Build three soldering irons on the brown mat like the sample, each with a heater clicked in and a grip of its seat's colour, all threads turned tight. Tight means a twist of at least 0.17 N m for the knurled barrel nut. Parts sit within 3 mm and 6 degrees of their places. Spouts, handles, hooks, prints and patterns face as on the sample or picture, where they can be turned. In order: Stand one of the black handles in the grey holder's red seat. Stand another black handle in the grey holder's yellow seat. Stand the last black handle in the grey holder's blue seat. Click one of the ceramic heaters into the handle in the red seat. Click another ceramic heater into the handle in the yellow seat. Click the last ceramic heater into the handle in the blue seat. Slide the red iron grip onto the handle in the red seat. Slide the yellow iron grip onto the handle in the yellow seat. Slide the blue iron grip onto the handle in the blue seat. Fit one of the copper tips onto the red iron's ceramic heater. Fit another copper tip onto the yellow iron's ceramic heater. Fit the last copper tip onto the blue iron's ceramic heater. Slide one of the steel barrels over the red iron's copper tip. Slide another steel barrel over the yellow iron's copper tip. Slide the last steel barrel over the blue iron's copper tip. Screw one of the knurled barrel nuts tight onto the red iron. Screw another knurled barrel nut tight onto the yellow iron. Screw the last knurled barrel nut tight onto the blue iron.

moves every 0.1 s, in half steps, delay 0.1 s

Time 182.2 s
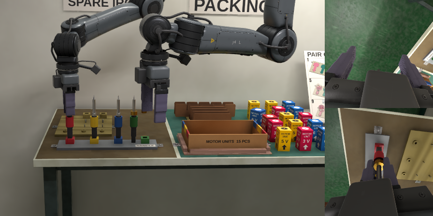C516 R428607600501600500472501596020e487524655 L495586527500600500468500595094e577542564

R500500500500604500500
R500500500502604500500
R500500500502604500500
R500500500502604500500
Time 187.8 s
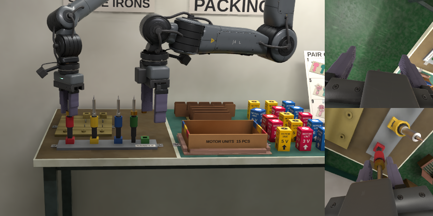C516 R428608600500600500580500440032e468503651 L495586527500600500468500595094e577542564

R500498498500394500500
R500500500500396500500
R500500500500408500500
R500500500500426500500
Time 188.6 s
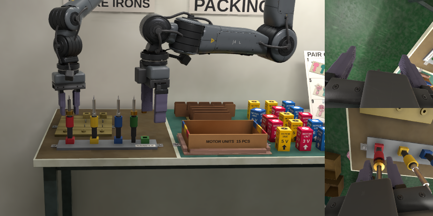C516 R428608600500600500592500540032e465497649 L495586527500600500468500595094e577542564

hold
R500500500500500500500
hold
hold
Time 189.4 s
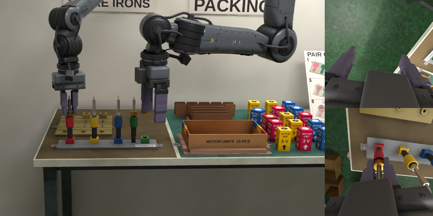C516 R428608600500600499592500540021e465497649 L495586527500600500468500595094e577542564

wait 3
R500500500500530500500
R500500500500564500500
R500500500500586500500
R500500500500596500500
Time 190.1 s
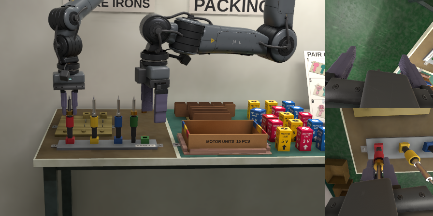C516 R428608600500600500599500517020e466498649 L495586527500600500468500595094e577542564

R500500500500600500500
R500500500500602500500
R500500500500604500500
R500500500500604500500
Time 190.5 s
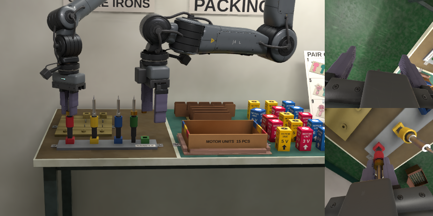C516 R428608600499600500588500453020e468502650 L495586527500600500468500595094e577542564

R500500500500602500500
R500500500500602500500
R500500500500604500500
R500500500500604500500
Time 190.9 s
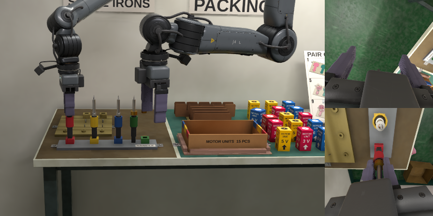C516 R428607600500600500520500402020e470505651 L495586527500600500468500595094e577542564

R500500500500602500500
R500500500500602500500
R500500500500602500500
R500500500500602500500e517524508
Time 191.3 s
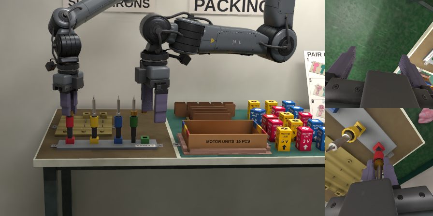C516 R428607600500600500444500417020e472508652 L496586527500600500468500595094e577542564

R500500500500604500500
R500500500500604500500
R500500500500602500500
R500502500500602500500
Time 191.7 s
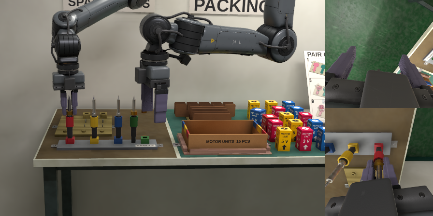C516 R428607600500600500402500481020e475513654 L496586527500600500468500595094e577542564

R500502500500604500500
R500500500500602500500
R500500500500602500500
R500500500500602500500
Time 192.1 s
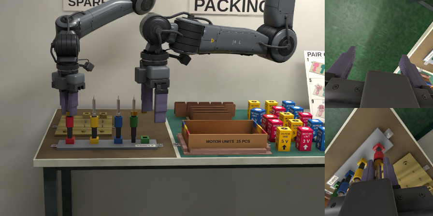C516 R428608600501600500417501556020e480518655 L495586527500600500468500595094e577542564

R500500500500602500500
R500500500500602500500
R500500498500602502500
R500500500500600502500
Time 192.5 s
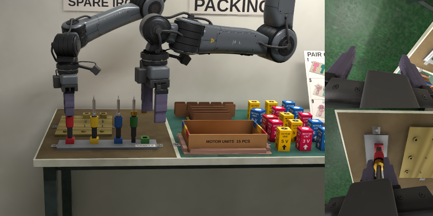C516 R428608600501600500481501598020e488524655 L495586527500600500468500595094e577542564

R500500500500590500500
R500500500500574500500
R500500500500544500500
hold
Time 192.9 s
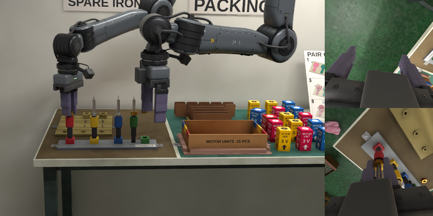C516 R428608600500600500546500589021e495528653 L495586527500600500468500595094e577542564

hold
R500500500500522500500
R500500500500542500500
R500500500500550500500
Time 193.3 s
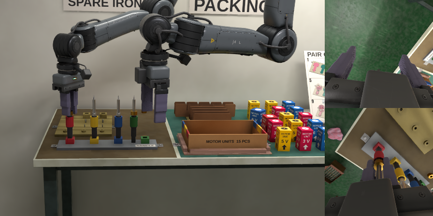C516 R428608600500600499555500583021e496529653 L495586527500600500468500595094e577542564

R500500500500548500504
R500500500500532500500
hold
hold
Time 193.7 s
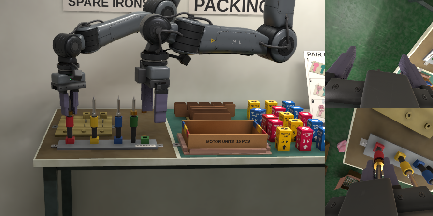C516 R428608600500600499578500563021e498530652 L496586527500600500468500595094e577542564

hold
hold
R500500500500500500504
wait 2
R500500500500528500500
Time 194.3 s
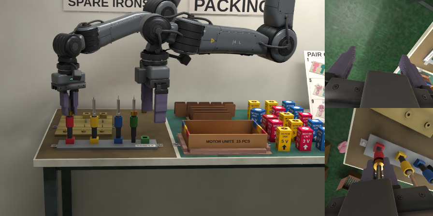C516 R428608600500600499578500562020e498530652 L495586527500600500468500595094e577542564

R500500500500554500500
R500500500500574502500
R500500502500584502500
R500500500500578500504
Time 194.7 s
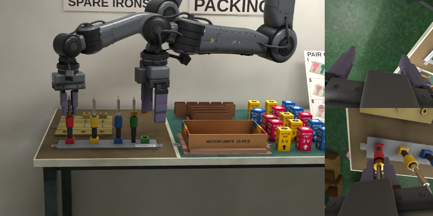C516 R428608600500600499594500533021e500530650 L495586527500600500468500595094e577542564

R500500500500564500500e503500494
R500500500500538500500
hold
hold
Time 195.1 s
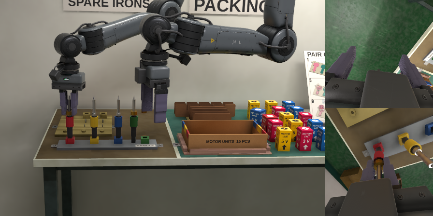C516 R428608600500600499599500489021e502530649 L495586527500600500468500595094e577542564

hold
hold
R500500500500522500504
R500500500500542500500
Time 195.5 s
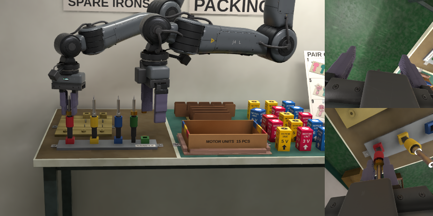C516 R428608600500600499599500488020e502530649 L495586527500600500468500595094e577542564

R500500500500550500500
R500500500502546500500
R500500500502528500500
R500500500500510500500
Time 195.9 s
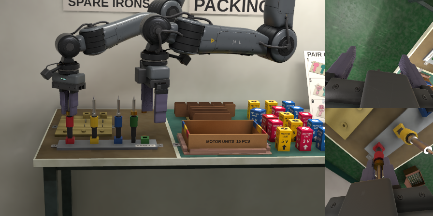C516 R428608600500600500589500455020e502530646 L495586527500600500468500595094e577542564

hold
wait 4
R500500500500502500513
hold
hold
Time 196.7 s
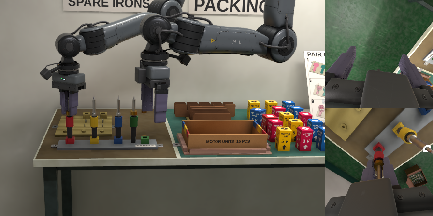C516 R428608600500600500589500454020e502530646 L495586527500600500468500595094e577542564

hold
R500500498500502500500
hold
R500488500
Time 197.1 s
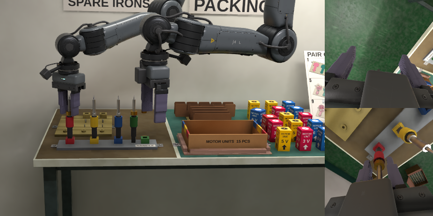C516 R428608600500600500588500453033e502530646 L495586527500600500468500595094e577542564

R500464500
R503436504500498500500
R503412508500496500500
R516426530500488500500
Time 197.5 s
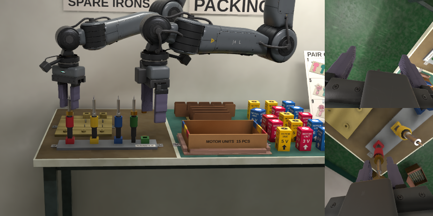C516 R428600600500600500588500453033e504531648 L495586527500600500468500595094e577542564

R535468566500478500500
R551508592502470498500
R556526599502466498500
R553530596500466500500
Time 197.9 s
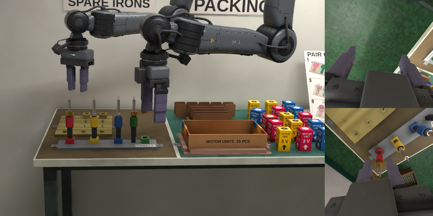C516 R435591612500600500594500467033e512537659 L496586528500600500468500595094e577542564

R553532594500468500500
R553534594500468500500
R551534594500468500500
R551534594502468500500
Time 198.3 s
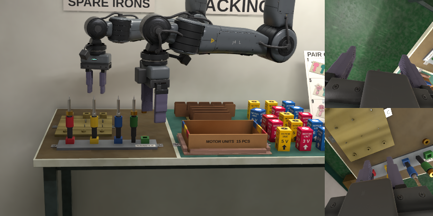C516 R447598633499600499600500492033e530542671 L495586527500600500468500595094e577542564

R551534592502468500500
R551532592500468500500
R553532592500468500500
R553532594502466500500
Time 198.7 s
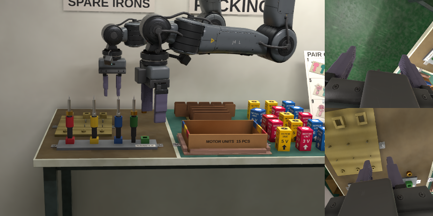C516 R458605654499600499599501517033e546541675 L495586527500600500468500595094e577542564

R551532594502466498500
R551532594500468500500e542490494
R551534592500468500500
R553534594500468500500
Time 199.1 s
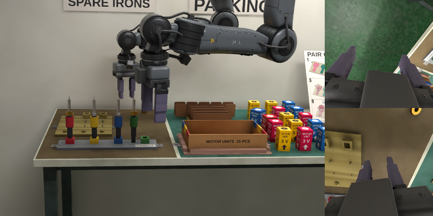C516 R468611672500600500592500539033e558539675 L496586527500600500468500595094e577542564

R551534592500468500500
R545534581500470500500
R537532568502476500500
R524526545502482500500
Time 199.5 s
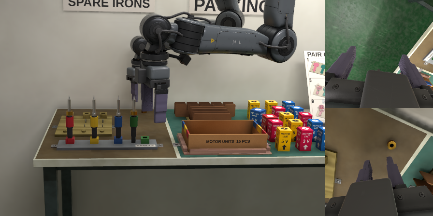C516 R480619692500600499580500560033e563538675 L496586527500600500468500595094e577542564

R513522524500490500500
R506518511500494500500
R502512502
hold
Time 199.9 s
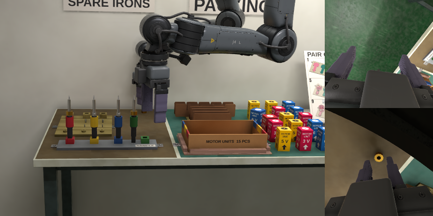C516 R485625701500600500572500569033e564537680 L495586527500600500468500595094e577542564

hold
R498500500
hold
hold
R500512498
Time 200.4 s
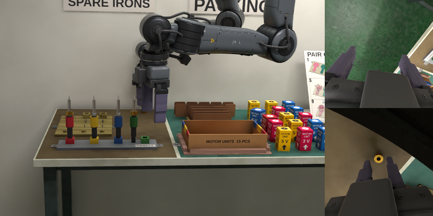C516 R485626701500600500572500570033e564537681 L495586527500600500468500595094e577542564

R500524498
R500528498
R500528500
R500524500
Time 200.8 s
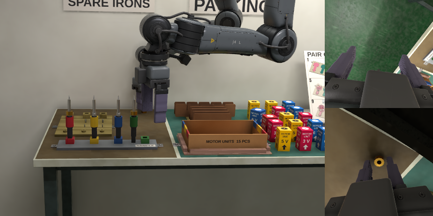C516 R485631700500600500572500570033e563537683 L496586527500600500468500595094e577542564

R500516500
R500508500
hold
hold
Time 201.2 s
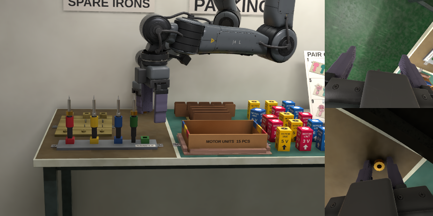C516 R485634701500600500572500569033e561537685 L495586527500600500468500595094e577542564

R500500500500500500493
hold
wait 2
R500500500500500500493
R500500500500500500493
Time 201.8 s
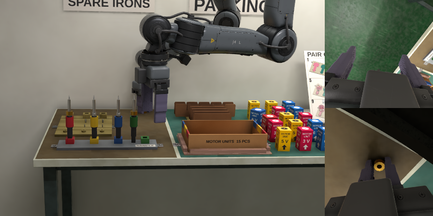C516 R485634701500600500572500569022e561537685 L495586527500600500468500595094e577542564

R500500500500500500493
hold
hold
R500500500500500500493
R500500500500500500504
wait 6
R497478494500498500500
R494458485500492500500
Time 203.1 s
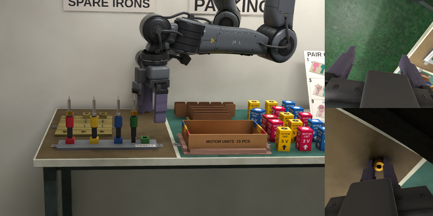C516 R485634701500600500572500569020e561537685 L495586527500600500468500595094e577542564

R486448457500482500500
R474446429500474500500
R468450413500472498500
R466456410500472498500
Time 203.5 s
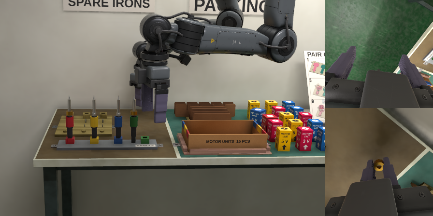C516 R481623692500600500563500578020e564537681 L496586527500600500468500595094e577542564

R466460410500472500500
R466462410500472500500
R466464410498470500500
R465462408498470500500
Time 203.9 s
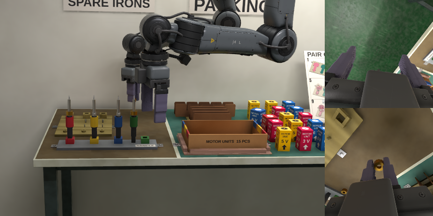C516 R475615674500600501547499588020e559538681 L495586527500600500468500595094e577542564

R467462408500472500500
R466462410500472500500
R466462412500472500500
R466462410500472498500
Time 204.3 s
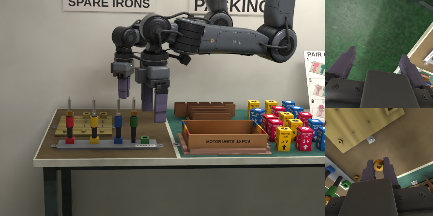C516 R466606652500600500523500597020e550541678 L496586527500600500468500595094e577542564

R465462408498470498500
R465462408498470500500
R468462410500472500500
R466462410500472500500
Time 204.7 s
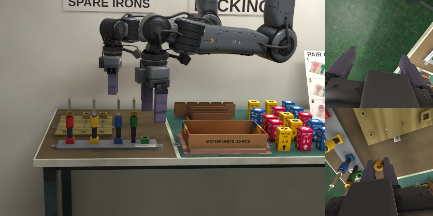C516 R459597631500600500501500600020e538542669 L495586527500600500468500595094e577542564

R465462408498472500500
R468464411500472500500
R473472423500476500500
R478484438500482500500
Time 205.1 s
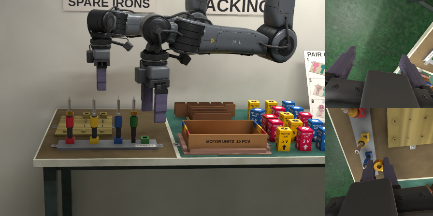C516 R451589611500600500480500598020e525540659 L495586527500600500468500595094e577542564

R484496460498488500500
R491504479498492500500
R497506492
R500506498
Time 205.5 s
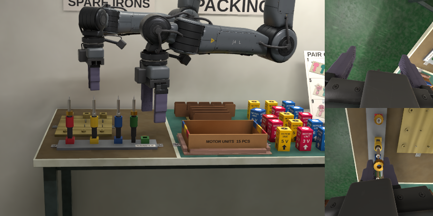C516 R448587602500600500470500595020e518538654 L495586527500600500468500595094e577542564

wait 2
R500500500
hold
R500502500
R500514500
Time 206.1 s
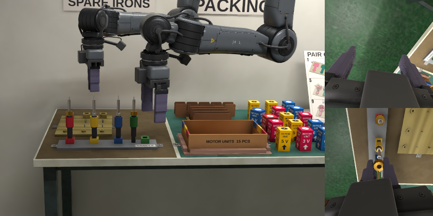C516 R448588601500600500469500595020e518538654 L495586527500600500468500595094e577542564

R500526500
R500530502
R500528502
R500522500
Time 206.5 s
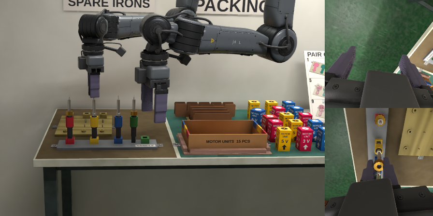C516 R448594602500600500469500595020e517538656 L495586527500600500468500595094e577542564

R500516500
R500510500
R500506500
R500504500
